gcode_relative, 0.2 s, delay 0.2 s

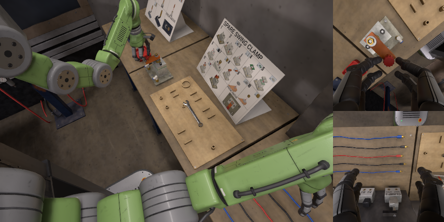R 561 -319 270, 0 0 -100, 0 100 0, 126, tips 18 -74 147, 18 74 147, -18 74 147, -18 -74 147. L 477 484 150, 0 0 -100, -70 -71 0, 29, tips 18 23 147, 18 -23 147, -18 -22 147, -18 23 147. Base. Camera 299 -316 817, 15 53 -83, 88 -46 -14

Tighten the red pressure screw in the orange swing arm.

T2 G91 G1 X5.3 Y4.7 Z0.3 A0.0 B0.0 C-24.0 S10.5
T2 M100 (thumb) 0.0 -4.2 -1.9
T2 M100 (index) 0.0 7.6 -3.8
T2 M100 (middle) 0.0 8.4 -3.0
T2 M100 (ring) 0.0 -8.4 -3.0
